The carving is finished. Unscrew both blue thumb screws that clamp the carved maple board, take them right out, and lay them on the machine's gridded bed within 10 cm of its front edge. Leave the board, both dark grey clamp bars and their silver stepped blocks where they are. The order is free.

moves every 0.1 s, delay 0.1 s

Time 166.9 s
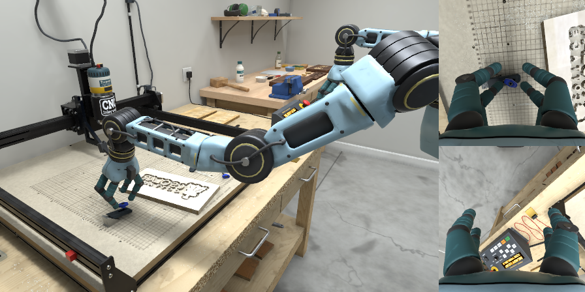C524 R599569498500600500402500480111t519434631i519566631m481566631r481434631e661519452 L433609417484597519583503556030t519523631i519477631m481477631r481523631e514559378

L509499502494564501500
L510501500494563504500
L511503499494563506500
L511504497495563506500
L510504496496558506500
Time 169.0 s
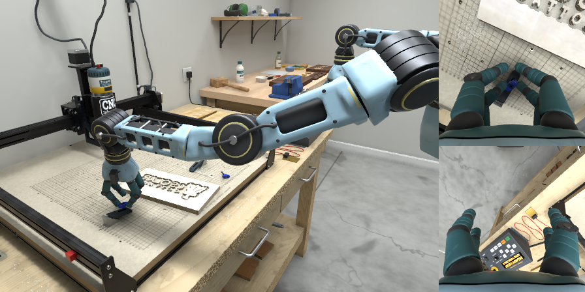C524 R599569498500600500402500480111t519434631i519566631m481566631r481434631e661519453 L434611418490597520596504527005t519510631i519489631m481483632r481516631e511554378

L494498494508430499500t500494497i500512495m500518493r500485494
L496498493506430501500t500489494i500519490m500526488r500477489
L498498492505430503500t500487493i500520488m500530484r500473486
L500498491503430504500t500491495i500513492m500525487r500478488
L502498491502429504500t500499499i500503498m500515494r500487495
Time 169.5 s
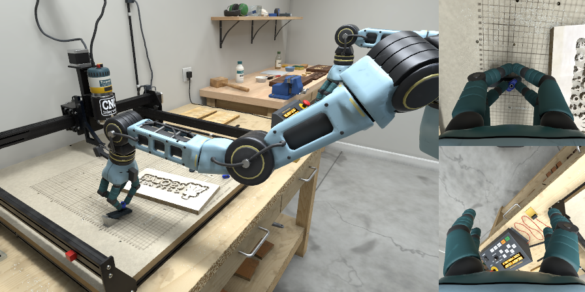C524 R599569498500600500402500480111t519434631i519566631m481566631r481434631e661519453 L431611414471595506519500598000t519507628i519496628m481487631r481513631e517562379

L504498491502429503500t500505502i500494502m500506498r500496499
L505499492502430503500i500494502
L507499493504430504500t500503501m500506498r500495498
L508499494504434505500t500494497i500508496m500517493r500483493
L507499496503455504500t500485493i500521488m500528485r500472485
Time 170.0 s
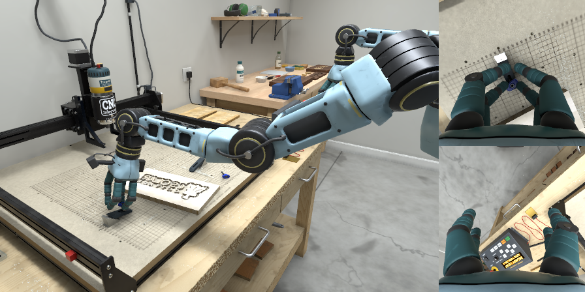C524 R599569498500600500402500480111t519434631i519566631m481566631r481434631e661519453 L433611410474594479423493563000t519508628i519494628m481488631r481514631e517558389

L504499498501478502500t500482489i500527482m500534477r500465478
L503499499t500487493i500519488m500531482r500469482
Lt500494497i500510494m500522489r500478489
Lt500501500i500501499m500512494r500487494
Lt500507502i500492502m500504498r500496498
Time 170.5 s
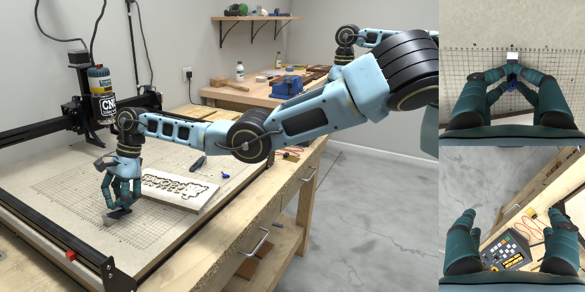C524 R599569498500600500402500480111t519434631i519566631m481566631r481434631e661519452 L433611410476594477416492554000t519507628i519495627m481489631r481514631e517555391

L501498500499508500500t500507502m500503498
L499497502498529498500t500508502i500490503m500499500r500500499
L497495504496549496500t500511502i500487503m500493500r500506500
L497494505495560496500t500511501i500487502m500490500r500509500e502515480
L498494505496563497500i500491501
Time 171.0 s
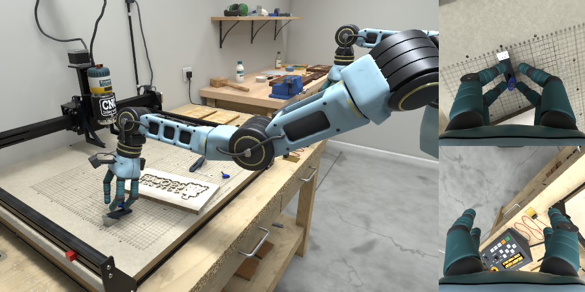C524 R599569498500600500402500480111t519434631i519566631m481566631r481434631e661519453 L432609412470595489462499592028t519523631i519479631m481480631r481520631e518560387

L499496506498564498500t500503500
L501497506499564497500
L502498506499564497500t500499500
L503498506498563497500i500501500
L505499506497563497500
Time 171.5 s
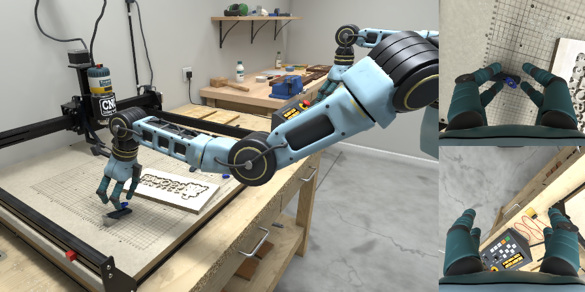C524 R599569498500600500402500480111t519434631i519566631m481566631r481434631e661519452 L432609416477596514558502582031t519524631i519476631m481477631r481523631e516561378

L506499505496563498500
L508499503495564500500
L509499502494564502500
L511501500494563504500
L511503498494563505500
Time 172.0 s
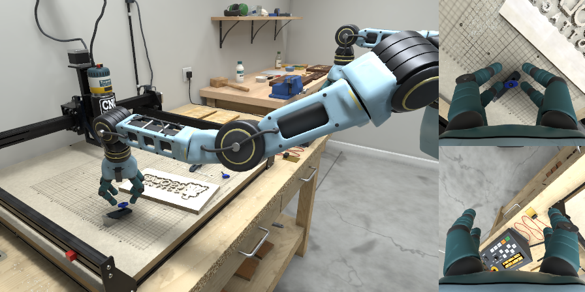C524 R599569498500600500402500480111t519434631i519566631m481566631r481434631e661519452 L435610418493598520600508494030t519524631i519477631m481477631r481523631e510553377

L511504496495563506500
L509504496496555506500
L507502496498534504500
hold
hold
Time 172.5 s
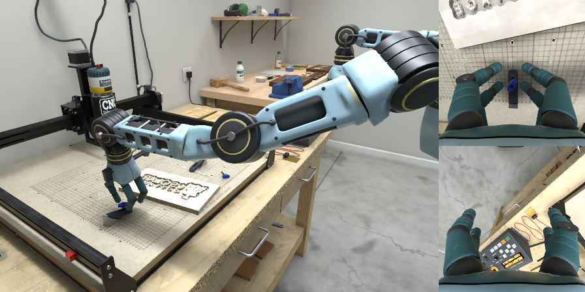C524 R599569498500600500402500480111t519434631i519566631m481566631r481434631e661519452 L438611417499598518578512439030t519524631i519477631m481477631r481523631e509552377

hold
L502499499500499500500t500497500i500503500m500503500r500497500
L501499499500497500500t500496500i500504500m500504500r500496500
L501499500500492499500t500496500i500504500m500504500r500496500
L500498500501484498500t500496500i500504500m500504500r500496500
L497498501503466496500t500496500i500504500m500504500r500496500
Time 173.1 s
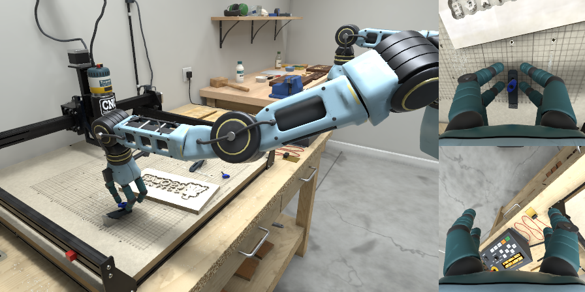C524 R599569498500600500402500480111t519434631i519566631m481566631r481434631e661519453 L438611417498598518584511447021t519519631i519481631m481481631r481519631e509551377

L494497501504448495500t500496500i500504500m500504500r500496500
L493497500506436494500t500496500i500504500m500504500r500496500
L492497499507431494500t500496500i500504500m500499500r500501500
L493498496508430496500t500496500i500504500
L494498494507430499500t500496500i500504500
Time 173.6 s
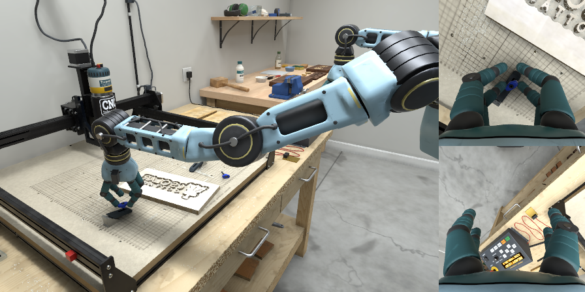C524 R599569498500600500402500480111t519434631i519566631m481566631r481434631e661519453 L434611418490597520596504528010t519513631i519486631m481481631r481518631e511555378

L496499492506430502500t500499500i500503499m500506499r500495499
L498499491505430503500t500492496i500514494m500520493r500482494
L500499491503430504500t500484491i500525485m500532484r500469485
L501499492502430504500t500480488i500530479m500540476r500461477
L503499492502430504500t500485491i500523484m500536479r500464480
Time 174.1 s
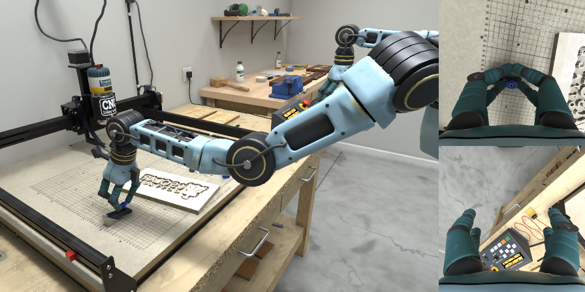C524 R599569498500600500402500480111t519434631i519566631m481566631r481434631e661519452 L431611414471596506518500598000t519506628i519496627m481482631r481518631e518563381

L504499492502430504500t500492495i500514491m500528487r500473487
L506499492503430504500t500498499i500505497m500519493r500482493
L507499493504434504500t500505501i500495501m500509497r500492497
L506499495503455504500t500506502i500492502m500506498r500494498
L504499497502478502500
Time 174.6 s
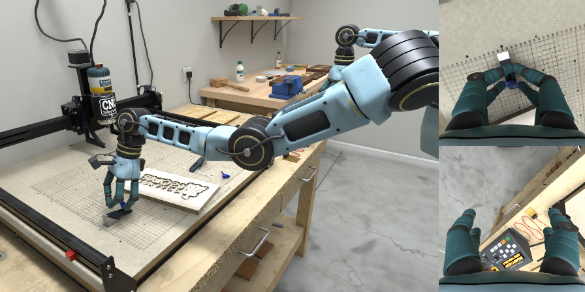C524 R599569498500600500402500480111t519434631i519566631m481566631r481434631e661519452 L433610411475594479423493563000t519509629i519494628m481481631r481519631e517556390

Lt500493497i500509495m500520492r500479492
Lt500482491i500525485m500533483r500466482
Lt500479488i500529480m500539477r500460476
Lt500487493i500520487m500534481r500464480
L500498499499508500500t500490494i500516490m500531484r500468483
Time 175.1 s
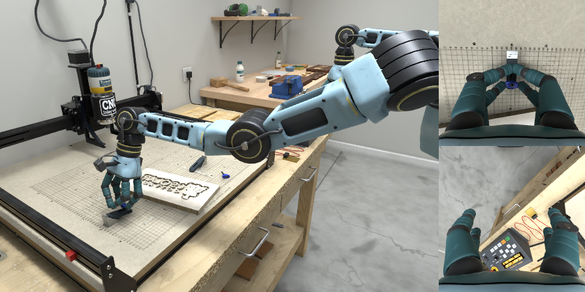C524 R599569498500600500402500480111t519434631i519566631m481566631r481434631e661519452 L433611410476594477417492555000t519506627i519497626m481483631r481518631e516555391

L498497501497529498500t500500498i500504497m500520491r500479490
L497495503496549497500t500513503i500486504m500503499r500496498
L497494505495560497500t500519504i500477505m500495500r500504499
L498494506496563498500i500479505m500495500r500505500
L500495506498564498500t500508502m500495500r500505500
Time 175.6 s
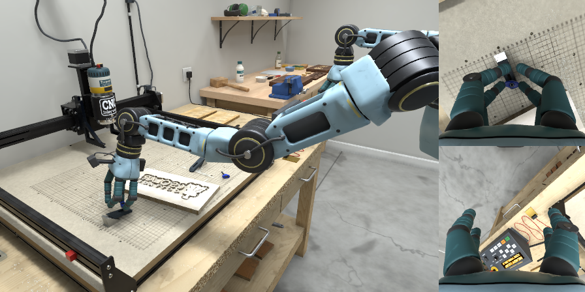C524 R599569498500600500402500480111t519434631i519566631m481566631r481434631e661519452 L431609412470595489461499592023t519521630i519482630m481479631r481520631e518562385

L501497506499564497500t500501500i500496501m500498500r500502500e494502478
L502498506498565497500t500499500
L503499506498564497500i500501500
L505499506497564497500t500499500
L507499505496564498500
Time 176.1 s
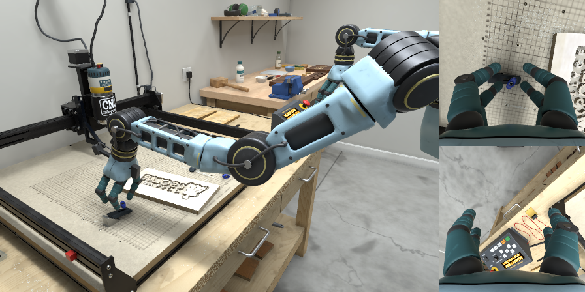C524 R599569498500600500402500480111t519434631i519566631m481566631r481434631e661519452 L432609416478596516565502576033t519525631i519475631m481476631r481523631e515560377

L508499504495564499500
L510499503494564501500i500501500
L511501500494563504500t500499500
L511503498494563506500
L511505496495563507500
